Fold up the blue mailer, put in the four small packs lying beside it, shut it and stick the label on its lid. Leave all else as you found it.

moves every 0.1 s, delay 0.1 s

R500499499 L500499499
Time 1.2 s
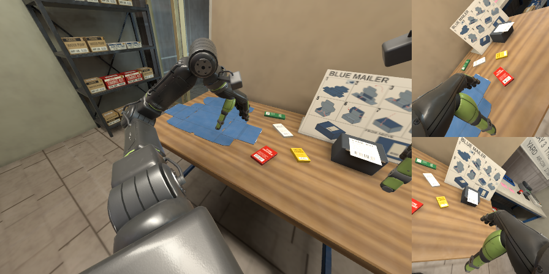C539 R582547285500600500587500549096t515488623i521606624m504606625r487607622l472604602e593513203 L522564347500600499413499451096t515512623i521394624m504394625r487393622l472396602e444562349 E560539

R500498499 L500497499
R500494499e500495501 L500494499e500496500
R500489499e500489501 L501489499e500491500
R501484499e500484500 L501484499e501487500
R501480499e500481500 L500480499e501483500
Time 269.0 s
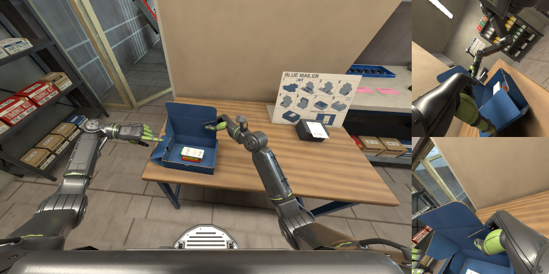C550 R503609357410539519517493598003t515537624i517555624m504556624r488557620l473564609e570625261 L443621343563576517423559522071t515512623i516396624m506456574r490460567l479461560e401607270 E500550

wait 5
Rt504533483i503482492
L500499499t500492501i500504501
R502499501497500500500 L495504504500502498500t500484501i500512501
R502499504494500501500 L489508510500505496500t500485501i500512501
R503498509491500502500e503493516 L487511513499506495500t500488500
R504499512487500502500e509488522 L488511512499506496500i499508499
R505499514485500502500e506487524 L492512507500505496500t499495500i499503500
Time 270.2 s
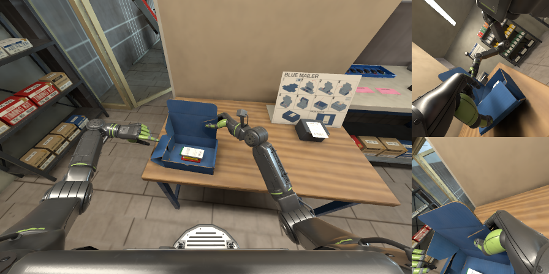C550 R503608361409539513517506598003t515537624i517555624m504556624r488557620l473564609e572622267 L438626348569571511429565528045t515494624i515411626m506456574r490460567l479461560e405601282 E500550

R505500514485501503500e500488522 L496512503500504497500i500503500
R504500512486501503500 L500514500500502497500t500496500i500501500r500500499
R504500510488500502500 L501512498500501497500t501490500i501509500m500500498r500500498l500500498
R503500508490500501500 L501508497t500498500i500501500m500500499r500500499l500500499
R503500506492500501500 Lt500502500i500500499m500500501
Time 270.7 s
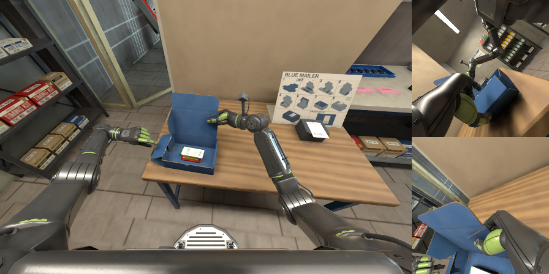C550 R504609367407537504516530594003t514537624i517555624m504556624r488557620l473564609e571616276 L437633349574566508435569530033t515485624i515418626m506456573r490460565l479461559e409595290 E500550

Li500497500m500500501r500500501l500500501
hold
R501498499499501500500
Lt500501500
hold
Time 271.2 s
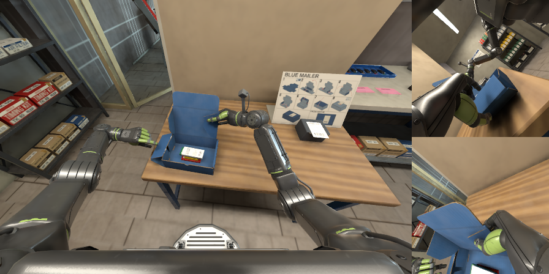C550 R505609368407537503517534592003t514537624i517555624m504556624r488558620l473564609e571616278 L436633349574567508435569531039t515490624i515415626m506456574r490460566l479461560e409595290 E500550

Rt504533483i503481491r500498499
hold
hold
L502498498
R502497498
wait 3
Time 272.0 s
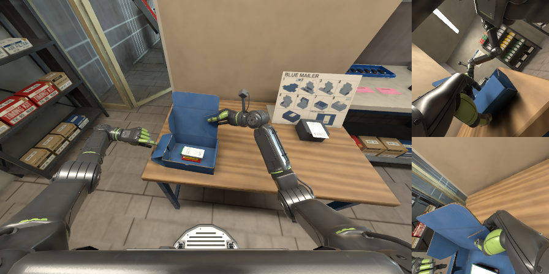C550 R505609368407537503517534592004t514537624i518555624m504556624r488558620l473564609e571616278 L437633349574567508434569530040t515491624i515415626m506456574r490460566l479461560e409595290 E500550

L508503497t500495500i500504500
L515508496
L517509496i500504500
L516507496t500496500i500504500
L514503496i500505500
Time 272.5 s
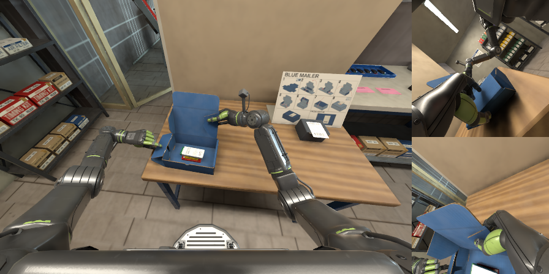C550 R505609368407537503517534592004t514537624i518555624m504556624r488558620l473564609e571616278 L443637348574567508434569530033t515486624i515420626m506456574r490460566l479461560e411600287 E500550

L512500496t500501500i500501500
L512498497t500492499i500508499m500500499r500500499l500500499
L513497497t501483497i501517497m500500497r500500497l500500497
L513496497t501478496i502522495l501500497
L514498496t500489498i501511498m500500497r500500497l501499497
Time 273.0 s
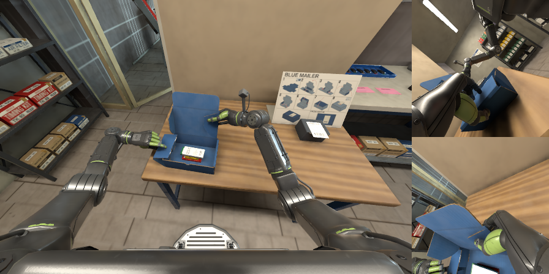C550 R505609368407537503517534592004t513537624i518555624m504557624r488559620l473564609e571616278 L448636347574567508434569530022t516479624i515428625m506457572r490460564l479461557e412605283 E500550

L514499496t499496500i501504500m500500497r500500497l501499497
L513501496t499500500i501500500m500500497r500500497
Ri501482492r500497499 L509501497t501503501m500500497l500500498
Lt501503501i500499500r500499499
Ri500483493 Lm500500501r500499500l500500501
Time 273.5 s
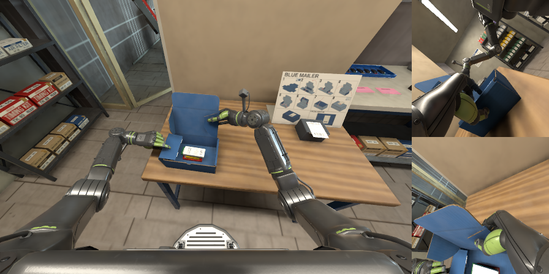C550 R505609368407537503517534593004t514537624i522554625m504557624r488559620l473564609e571616278 L453636346574567509434569530021t515478624i515428625m506456568r490460560l479460554e413607281 E500550

Ri497487495 Lt501501500m500500502r500499502l500500502
Lt500501500i500499500m500500503l500500503
L502500500500499502500
Rt505533483i498485493 L504501504500497505500m500500503r499500502l500500502
L505503505501495509500t499500500m500500504l500501502
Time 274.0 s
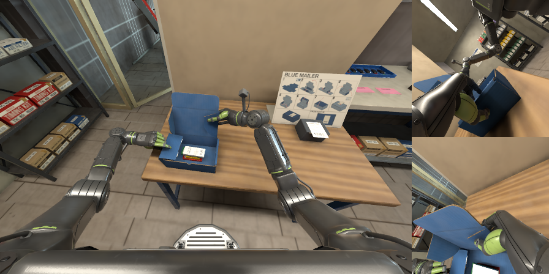C550 R505609368407537503517534593004t514537624i522554625m504557624r487560621l473564609e571616278 L453637347572569510432567529025t516480624i515425625m506457571r490459563l479460557e413608280 E500550

L505505502502495513500t500496499i501503500r500501503l500501502
L504506499502495517500t500492499i501509500m500499500r500500501l501500500
Rt506533483i497487494 L504507498502494519500i501511499m500500498r500500499l501500499
L504510498503494521500m500500497e487502485
L504513498503494523500r500500498l500500499
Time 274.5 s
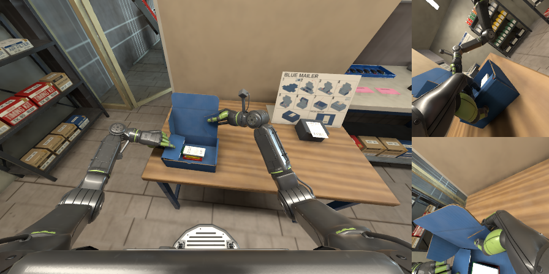C550 R505609368407537503517534592004t514537624i522555625m504557624r487559620l473564609e570616279 L455638348549585519413544524022t515473623i513416625m506456572r490460564l479461558e408610274 E500550

Ri498485493 L504516498502493524500
L506522498501493525500i503517500
L506527498501494525500
L504531497500494526500
L502533496500494527500
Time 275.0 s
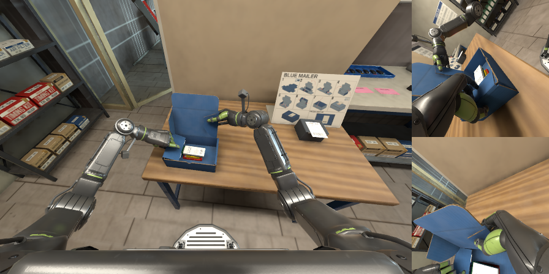C550 R505609369407537503516534593004t514537624i523554625m504557624r487559621l473564609e570616280 L457638348519594528402515516027t515474624i511407624m506456571r490460563l479461557e404610273 E500550

R500501503 L499501503499501497500t500497499i504528500
Lt501494499i505531501m500500499l500500499
Lt501491498i504525499
Lt500492498i501507499r500499499
Lt500491498i500506499
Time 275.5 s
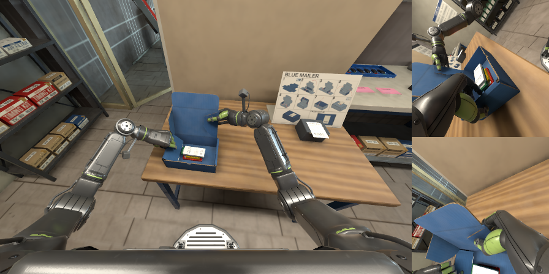C550 R505609368407537503517534592004t515537624i523554625m504557624r487559620l473564609e571616277 L458638347520594528403516515013t516472623i516432625m506457570r490459562l478461556e404609270 E500550

Li500506499m500500499l501499499
Lt500493499m500500497r500499497l501499498
hold
Lt500495500i500504500m500500497l500500498
Lt500498500i500501500m500500497r500499497l500500498
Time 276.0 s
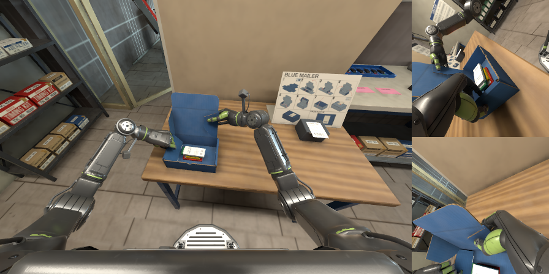C550 R505609368407537503516534593004t515537624i523554625m504557624r487559621l473564609e571616278 L457638347519594528402515515010t516470623i515434624m506457567r490458559l479460554e404609271 E500550

Lt500499500i500499500m500499499r500500499
Rt506533483i497485493 Lt500494498i500502499m500499501r500500501l500500501
Lt500487496i501508498r500501501l500500501
Lt501483495i502513497m500500499r500500499l500499500
Lt501483494i502514496l500499498
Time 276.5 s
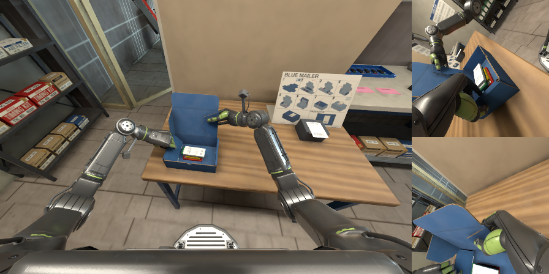C550 R505609368407537503516534593004t515537624i523554625m504557624r487559621l473564609e571616278 L457638347519594528402515515007t517467623i516436624m506456566r490458559l478459554e404609271 E500550

Lt501482493i502516495m500499498r500499498
L501497498t501482493i502514495
Lt501480492i502515495
Lt501480492i502514495
Lt501480492i503515494
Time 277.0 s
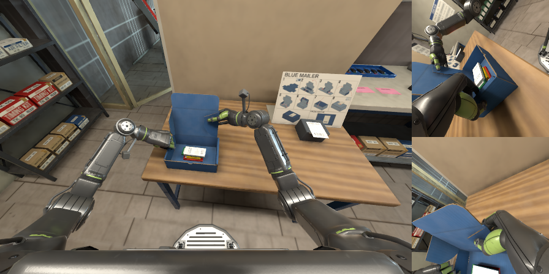C550 R505609368407537503517534593004t515537624i523554625m504557624r487560621l473564609e571616278 L457638347518594528402515515000t518461622i516443623m506455564r490457557l478459552e404609270 E500550

Li503517493
Lt500484494i502513495m500500499r499500499l500500499
Lt500489497i501508498r499499499
Lt499494498i500504499
Rt507533483i497484492m500487493r500496498 Lt500497500i500501500
Lt500499500i500499500
Lt500501500i500498500m500500501r500500501l501500501
Lt499500500i499498500m500501502r500501502l501500502
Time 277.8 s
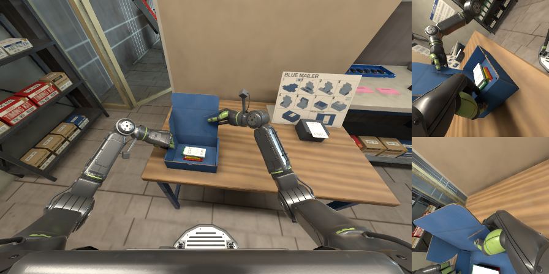C550 R505609368407537503516534593004t514537624i521554625m503557624r487559620l473564609e571616278 L457638347519594528402515515004t518466624i516439625m506455563r490457556l478459551e404609271 E500550

Lt499500500m500501504r500502503l501501503
L501499499500500501500m500500502r500501502l500501501
L502501495500498507500t500498500i500501500m500499499r500500499l500500499
L502504492499495513500t500499500i501500500m500500498r500499498
L504507492500495515500t501502499i501498500m500500498
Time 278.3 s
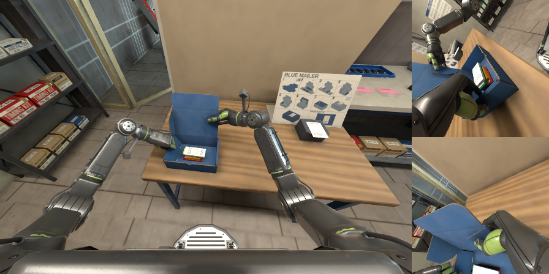C550 R505609368407537503516534593004t514537624i521555625m503557624r487559620l473564609e571616278 L457639346508596528401505512008t516469625i515436625m507455564r490458558l478459552e403609270 E500550

L505510495501496514500t501504499i500496500m500500499r500499499
L506512497501497513500t500510499i500491500m500501504r500502503l500500502
L506512498501497511500t499510500i499491500m500500506r500503504l500501503
L505510499501497509500t498507500i499492500m500500506r500503504
L503507499501498507500t499502500i500495500m500500506r500500506l501502504
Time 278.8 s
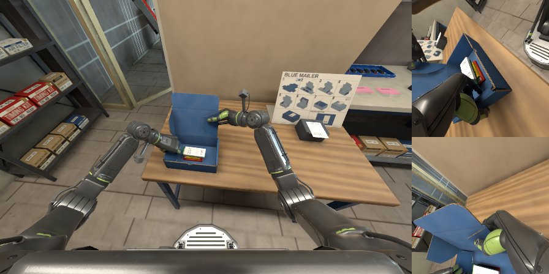C550 R505609368407537503516534593004t514537624i521555625m503557624r487559620l473564609e570616278 L459645345485594530402483505024t516480624i515425625m507456569r490460561l478460554e405610272 E500550

L501504499500499505500t499499500i500497500m500501505r500499504
L501503499500500503500r500499503l501501503
Li500499501r500500502
Ll500500502
hold
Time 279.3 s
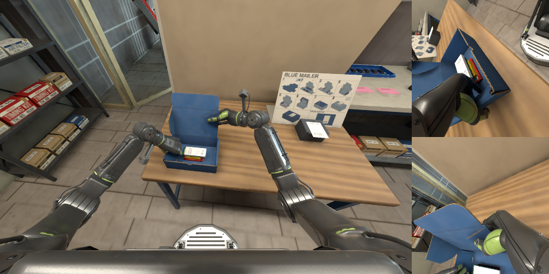C550 R505609368407537503516534593004t514537624i521555625m503557624r487559620l473564609e571616278 L459646345480593530403478504024t515479624i515423626m507457574r490460566l478461559e406610273 E500550

Li500501500
hold
Li501502500
L499500499
L499500500i501503499
L499500500i500503499
hold
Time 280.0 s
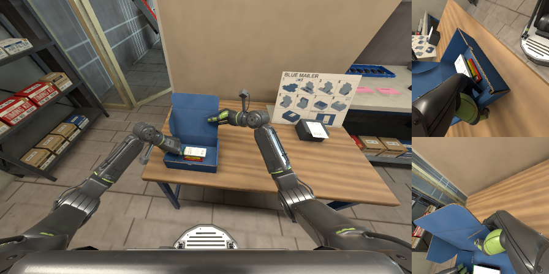C550 R505609368407537503516534593004t514537624i521555625m503557624r487559620l473564609e570616278 L459647345480593530403478504023t515479624i515426625m507457574r490460566l478461559e406610273 E500550

Lm499499501
hold
Lt500497500i500499500
hold
Lt500497500
L500498499t500497500i500499500
hold
Lt500497500
L500499499t500495499i500508499m501501499
Lt501480494i502522495m501500497r500500497l501499498
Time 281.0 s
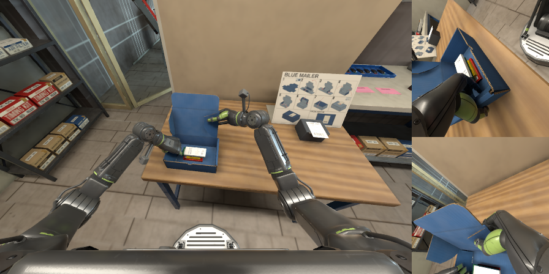C550 R505609368407537503516534593004t514537624i521555625m503557624r487559620l473564609e571616278 L459647345480593530403478504019t515474624i515424625m506456575r490460566l478461559e406610273 E500550

Lt503468487i504535488
Lt504465485i505530488m500500497r500500497l501499497
L503499499500500500500t504464483i503518493m500500497r500500497
Rm502486493r501497499 Lt504464483i500511497m500500497r500500497l500500498
Lt504464482i497511496m500500497l500500498
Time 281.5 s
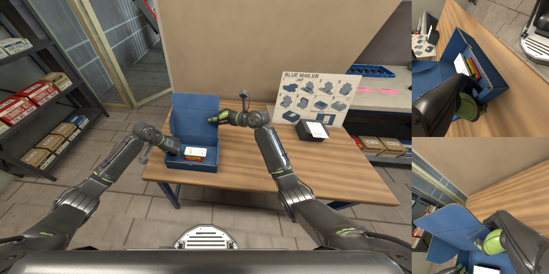C550 R505609368407537503516534593004t514537624i520554625m503557624r487560620l473564609e571616278 L458647345479593529403476504000t515466623i517449620m507456570r490458563l479460556e406610273 E500550

Li502510496m500500497r500500497l500500498
Lt506464481m500500497r500500497l500499498
Lm500500497r500500497l500499498
Lt506465482m500500497r500500497l500499498
Lm500500497r500500497l500499498
hold
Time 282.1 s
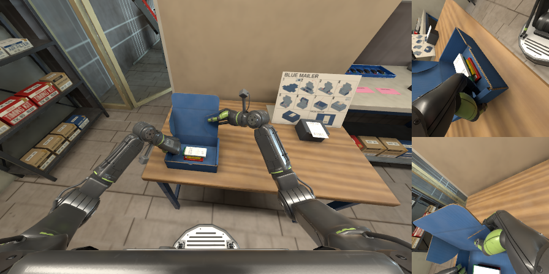C550 R505609368407537503516534593004t514537624i520554625m502557624r488560620l473564609e571616278 L458647345478593529403476504000t515466623i517449620m507455564r490456560l478458552e406609273 E500550

hold
Li502510496m500500498r500499498l500500499
hold
Lt507464481r500500498
Lt507463480
hold
Lt507464481i501510496r500501498
Lt507465482
Lt507465481
Lt507464481
Li500509496
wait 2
Li501508497
hold
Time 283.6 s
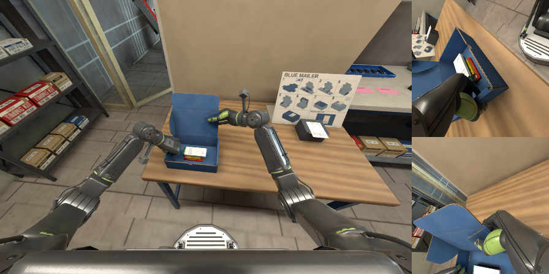C550 R505609368407537503516534593004t514537624i520554625m502557624r488560620l473564609e571616278 L458647345478593529403476504000t516466623i517448621m507455563r490455558l478459551e406609273 E500550

Ri499484493m502485492r500498499 Lt507464480
hold
Li501507497
Rt509534483m505484491 Lt507465481
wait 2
L503502499t507464481
L502504499
L501506499
L501507499i501506498
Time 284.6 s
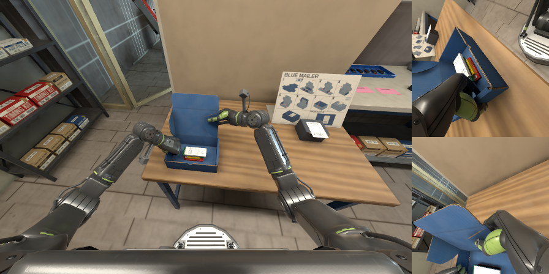C550 R505609368407537503516534593004t513537624i518554625m501557624r487560620l473564609e571616278 L458647345478593530403476504000t516466623i517448620m507454563r490455558l478459551e406609273 E500550

L501508499
Lt507464480
Lt503468484i503516491
hold
Lt502475490i502512494
Lt501491497i500504499m500500501r500500501
Rr500499500 L500508499t501500500i499498501
L500508499t501502500i500496501
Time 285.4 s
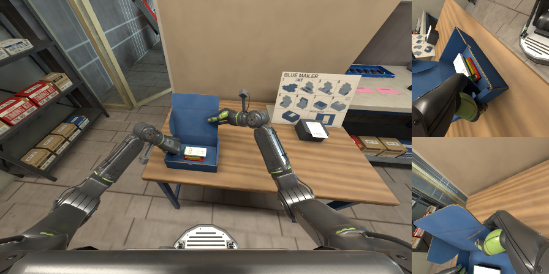C550 R505609369407537503516534593004t513537624i518554625m501557624r487560620l473564609e570616279 L458647346479593530403477504001t515468623i518449620m507455563r490455558l478459551e406610273 E500550

L500506499t501503500i500494502
L501502499t500508500i499487503m500500503r500502503l500500503
L501500498t499508501i498482504m500502507l500501503
L501500498t499507501i497481503m500501506r500504504l501502506
L501500499t499504501i498492502m499501509r500501503
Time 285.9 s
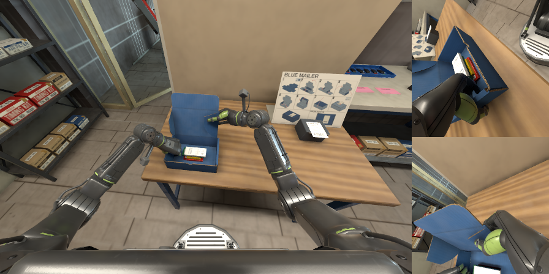C550 R505609368407537503516534593004t513537624i518554625m501557624r487560620l473564609e570616278 L459649345480593530403477504016t516475623i517435624m507455566r490457560l478459553e406610272 E500550

Li499502501m499500509l500500503
Lt500491499i501505499m500501505r500501503l500500502
Lt501488499i501506499m500500499r500501501l501500501
Li501505499r500501499l501500499
Lm500500497
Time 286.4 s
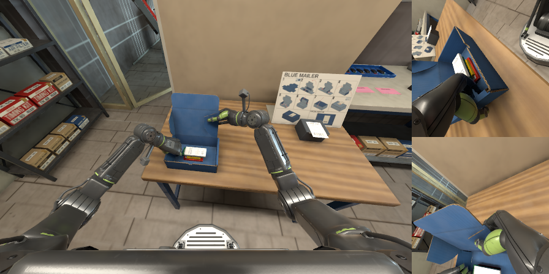C550 R505609368407537503516534593004t513537624i518554625m501557624r487560620l473564609e570616278 L459649345480593530403478504013t515473624i516432624m506456574r490459564l479461558e406610272 E500550

Lm500500497l500500498
L500499499m500500497r500501498
Rt508534483 L500496499m500500498
L500494499t501494499i500501500
L500492500t500491498i500505499r500500499
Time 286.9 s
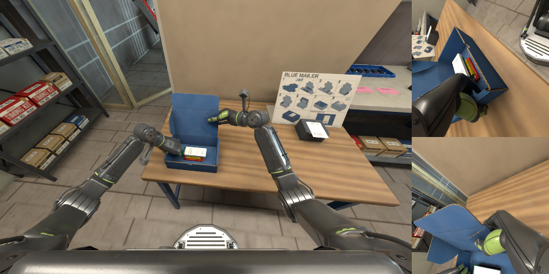C550 R505609368407537503516534593004t513537624i518554625m501557624r487560620l473564609e571616278 L459648345480593529403477504011t515471624i516434624m506456570r490459563l478460556e406610272 E500550

L500492500t500489498i500506499
L500493499t500489497i500507498m500500499r500500499
L500495499t500487497i501508498
L500496500t500486496i501508498
L500497500t500485495m500500499r500500498l501499499
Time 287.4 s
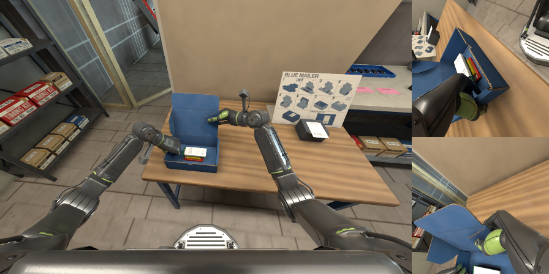C550 R505609368407537503516534593004t513537624i518555625m501557624r487560620l473564609e571616278 L458646345479593530403477504005t517468624i516440623m506456569r490459562l478460556e406609273 E500550

Lt500483494i501507498
Lt500481494i501506498
Lt500480493i501507498m500500499l500500499
Lt500479493
Lt500478492i500506498
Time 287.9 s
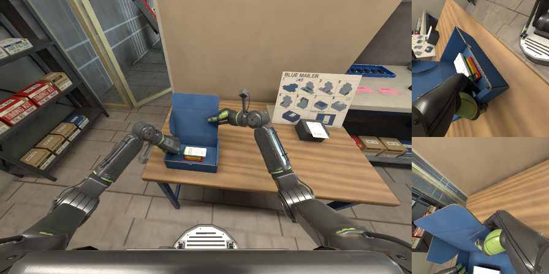C550 R505609368407537503516534593004t513537624i518554625m501557624r487560620l473564609e571616278 L458646345479593530403476504001t517466624i517445622m506456568r490458562l479460555e406609273 E500550

Lt501477491i501506498m500500499r500500498l500500499
Lt501476490i501506497
L501497499i502507497
Lt501475489i501508496m500500499
Lt501474489i501509496l500500499
Lt501473488i501510496
Lt501472487i502511495m500500498r500500498
Lt501471487l501499499
L502498499t502470486i503512494
L502499499i503513494m500500498
